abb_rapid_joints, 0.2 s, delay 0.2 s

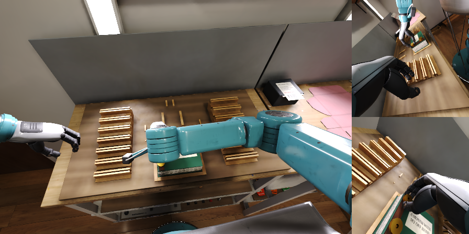R joints 58 17 -84 116 17 -103 91, 403 -15 888, -1 0 -100, 100 -8 -1, 17, tips 15 31 124, 25 63 126, 6 63 125. L joints 79 72 -88 111 107 -50 -47, 413 264 944, 0 0 -100, -26 96 0, 33, tips 15 -23 124, 24 -71 125, 7 -70 126. Torso joints 334. Base. Head -12 52. Camera 133 -16 1382, 60 -13 -79, -20 -98 0
T_ROB_R: MoveAbsJ [57.9,16.8,-83.9,115.8,17.0,-102.8,90.8], vmax, fine, tool0;
T_ROB_R: g_MoveTo 17.0;
T_ROB_R: Set_thumb [15.3,31.1,123.8];
T_ROB_R: Set_index [24.6,62.8,125.8];
T_ROB_R: Set_middle [6.0,63.4,124.8];
T_ROB_L: MoveAbsJ [79.4,72.3,-88.3,110.9,106.6,-50.3,-47.1], vmax, fine, tool0;
T_ROB_L: g_MoveTo 32.6;
T_ROB_L: Set_thumb [15.2,-22.8,124.2];
T_ROB_L: Set_index [23.5,-70.8,124.8];
T_ROB_L: Set_middle [6.6,-70.0,125.5];
Set_torso [333.7];
Set_base [0.0,0.0,0.0];
Set_head [-11.8,52.0];

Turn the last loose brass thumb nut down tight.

T_ROB_R: MoveAbsJ [58.5,18.1,-84.3,116.6,17.7,-99.7,87.7], vmax, fine, tool0;
T_ROB_R: g_MoveTo 19.5;
T_ROB_R: Set_thumb [15.2,29.4,124.2];
T_ROB_R: Set_index [24.4,64.6,125.9];
T_ROB_R: Set_middle [6.0,65.1,124.9];
T_ROB_L: MoveAbsJ [79.3,72.3,-88.3,110.9,106.7,-50.3,-47.2], vmax, fine, tool0;
T_ROB_L: Set_thumb [14.8,-22.3,124.4];
T_ROB_L: Set_index [23.5,-70.6,124.8];
T_ROB_L: Set_middle [6.6,-70.0,125.6];
Set_base [0.0,0.1,0.0];
Set_head [-11.9,51.9];
